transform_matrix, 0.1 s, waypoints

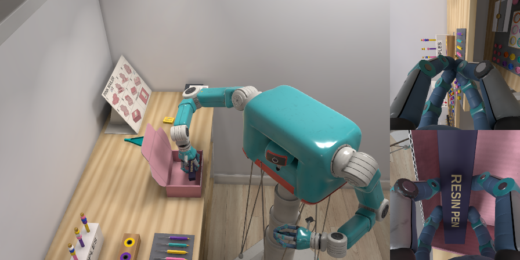R 290 -343 927, -16 12 -98, 15 -98 -15, 39, tips 0 -25 123, 28 0 123, 0 28 123, -26 0 123. L 263 175 963, 52 -83 -19, -71 -29 -64, 0, tips 0 6 123, 9 0 124, 0 -6 123, -9 0 123. Base. Camera 958 719 2196, -42 -64 -64, -81 58 -5
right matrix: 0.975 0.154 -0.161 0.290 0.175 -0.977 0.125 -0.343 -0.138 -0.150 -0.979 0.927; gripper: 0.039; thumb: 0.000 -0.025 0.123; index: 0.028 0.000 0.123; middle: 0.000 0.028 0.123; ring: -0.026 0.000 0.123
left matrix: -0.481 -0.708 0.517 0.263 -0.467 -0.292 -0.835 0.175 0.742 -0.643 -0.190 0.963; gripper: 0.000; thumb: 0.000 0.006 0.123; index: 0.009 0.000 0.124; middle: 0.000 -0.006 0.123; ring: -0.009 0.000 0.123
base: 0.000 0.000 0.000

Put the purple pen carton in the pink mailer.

right matrix: 0.975 0.155 -0.160 0.290 0.175 -0.977 0.124 -0.343 -0.137 -0.149 -0.979 0.893; gripper: 0.025; thumb: 0.000 -0.014 0.120; index: 0.013 0.000 0.117; middle: 0.002 0.014 0.118; ring: -0.014 0.000 0.118
left matrix: -0.481 -0.713 0.511 0.262 -0.463 -0.289 -0.838 0.175 0.745 -0.639 -0.191 0.963; thumb: 0.000 0.001 0.121; index: 0.002 0.000 0.121; middle: 0.000 0.000 0.120; ring: -0.003 0.000 0.120
